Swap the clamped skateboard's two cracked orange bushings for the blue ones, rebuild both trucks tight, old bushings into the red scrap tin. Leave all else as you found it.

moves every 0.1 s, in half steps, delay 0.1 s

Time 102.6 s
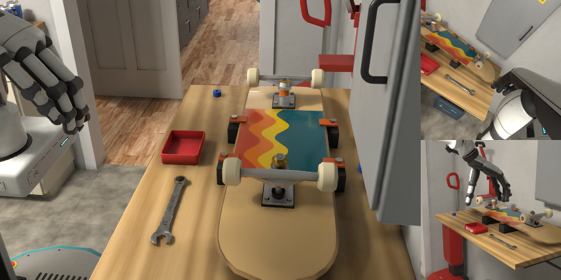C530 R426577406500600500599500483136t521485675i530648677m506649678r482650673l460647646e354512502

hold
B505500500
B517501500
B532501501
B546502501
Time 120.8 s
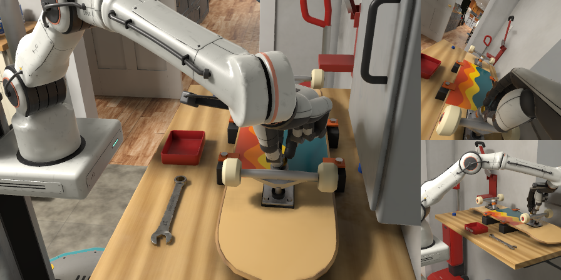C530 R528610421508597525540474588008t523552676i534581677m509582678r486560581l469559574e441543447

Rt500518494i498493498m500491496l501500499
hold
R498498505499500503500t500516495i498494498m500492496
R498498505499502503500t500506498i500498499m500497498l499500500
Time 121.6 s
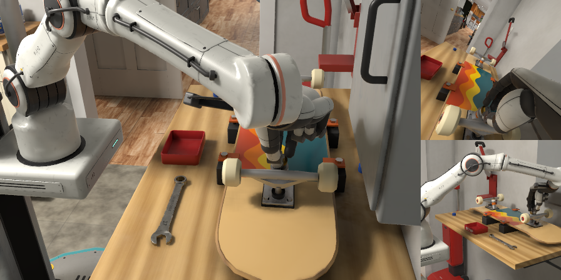C530 R528610421506596526545474585012t521549677i534582677m509583678r486561580l468559572e441544446

R495498504501562513500t501498499i500503500m500504500
R495496504502574514500
R494496502500578515500t501499500i501500500m500501500
R494498502500578515500i500499500
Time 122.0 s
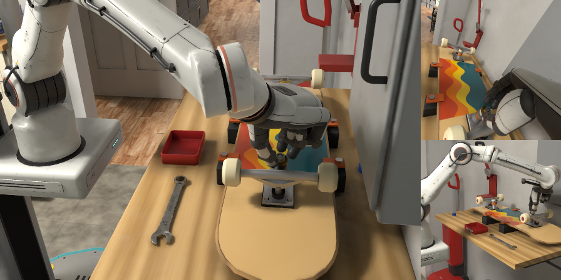C530 R528610421507597525579479557018t522546676i534585677m509586678r486561580l468559572e432533453

R495498504500580515500
R495498504500578515500
R495496504497570514500
R497496503497564512500t499500501i500501501m500501500r500498505l500500503
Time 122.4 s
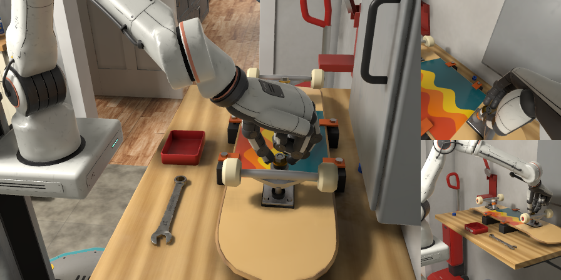C530 R528610421509597522600491499017t522546676i534584677m509586678r486561580l468559572e418519470

R497496503498556512500i500502501l500499505
R496498502498550512500r500496506l501498505
R498500501498546512500i500502500r500498507l502497507
R499498503498544510500r500499506l501498506
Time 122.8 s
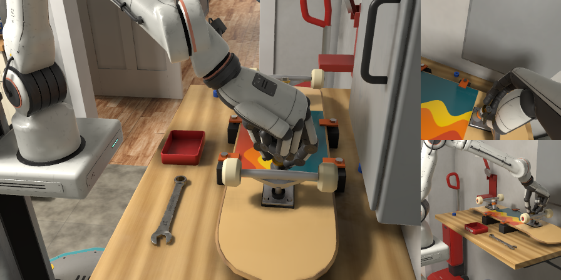C530 R528610422508598520592500460019t522546677i534586678m509587678r486557587l469557579e413516478

R499496503498542510500r500501505l501499505
R499496503498542510500r500500503
R498498501498542510500r500500502
R499498503498544510500
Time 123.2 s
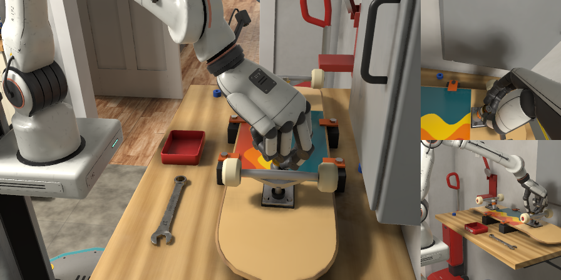C530 R528610422508598518575506434019t521546677i534587678m509587678r486557593l470555584e411515482

R501498502500544511500
R500498500500542511500
R499498498497530508500
Rm500501500
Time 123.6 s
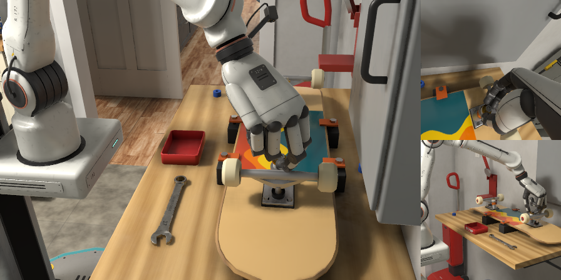C530 R528610422507598517554510416019t521546677i534587678m509586678r486557593l470555584e413515483

R497498499499502503500
hold
hold
R499498498499496498500t500502500i500499500m500501501r500500501l500500501
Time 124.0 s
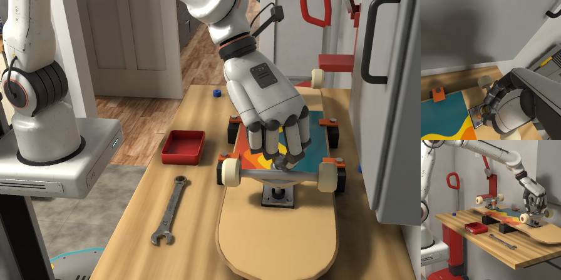C530 R528610422506599516551510415019t521546677i534587678m509586677r486557593l470555584e414515483

R499498498499492498500t500506500i500495500m500496501
R497498499498486496500
R496500500500482496500t500500499i500495500m500501500
R496500502499472494500t500507498i499498499m500496498r500500499l501500499
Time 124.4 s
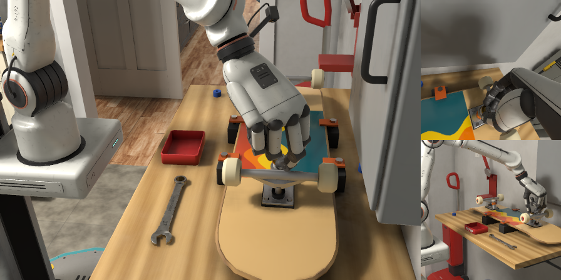C530 R528610422507599516558509419013t522549677i534583678m509584679r486557594l470555585e413515483

R498500501499464492500t501519494i498494497m499490495r500500496l501500496
R497500499500460489500t503529490i497489495m499485493
R497502499500460489500r500500496l501501496
R497500499500458489500t502527490i498489496m499485493r500500496l501501496
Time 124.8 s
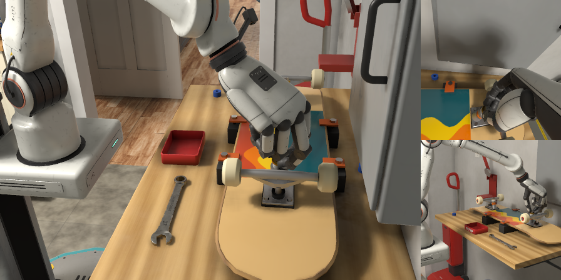C530 R528610422508598517578505437008t522553676i533581677m509584678r486557590l470556581e411515482

R499502498500458491500t502527489m499484493r500500496
R499502498500460491500t501527489r500501496l500501497
R499502498500456489500t501526490r499501496l500501497
R502500499499452487500
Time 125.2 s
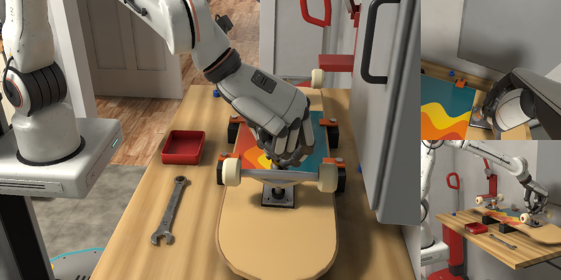C530 R527610422508598518593499464007t523554676i533581677m508584678r486557585l470557577e412515479

R502500499501448487500t500524491m500486493r499501496l500501497
R502500499501444487500t500523491i498490496l500501497
R502500499500434485500t499522492i498491497m500487494r500502498
R502500499500426485500t499521492r500502499l500501499
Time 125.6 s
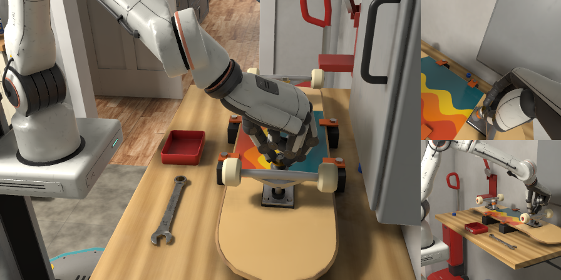C530 R527610421509598519599490504007t523554676i533580677m508583678r486558581l469559573e417518472

R504500498502422484500m500488494r500502499l500501499
R504500500502422484500i498492497r499502499
R503500501502422484500t499521492
R503498501500422485500m501489495
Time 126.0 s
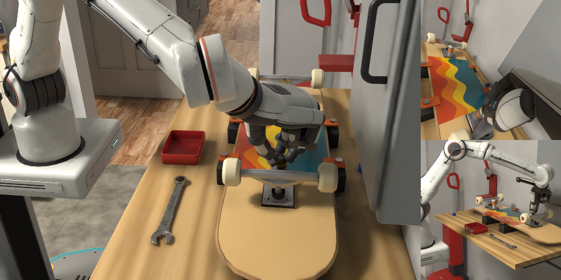C530 R527610421509597523574479563007t522553676i533580677m508583678r485561580l469560572e431531454

R503498503501426487500
R503498503502434488500
R502500504502462495500
hold
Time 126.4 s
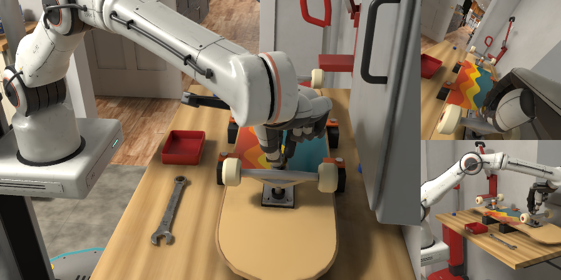C530 R528610421507597525539474588007t522553676i533581677m509583678r485561580l469560572e441544446

R501498506501498502500t499520493
hold
hold
Rt499520493i499493498
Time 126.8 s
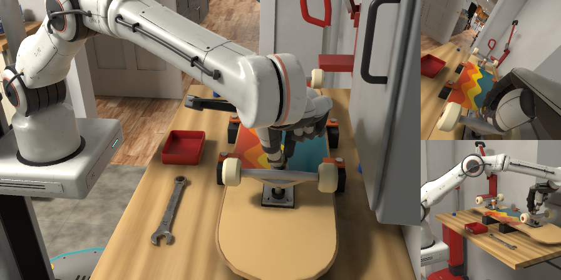C530 R528610421507596525537474589008t522553676i533580677m509583678r485561580l469560572e443546445

Rt499514495i499495498m499492496
R500498504501504502500t500504499i500499500m500498499
R500498504502508504500t500499500i500501500m500501500
R500496504500512504500t500499500i500502500m500502500
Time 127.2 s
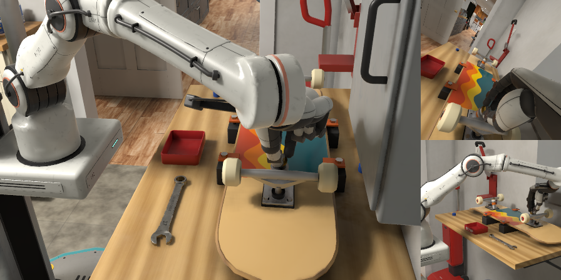C530 R528610421506596526539474588009t522552676i534581677m509583678r485561580l469560572e443546445

R500498504500522504500t500499500i499502500m500503500
R497498503501544508500t500498500i499503500m500503500
R495498504502564514500t500498499i500503500m500503500
R495496504503576516500
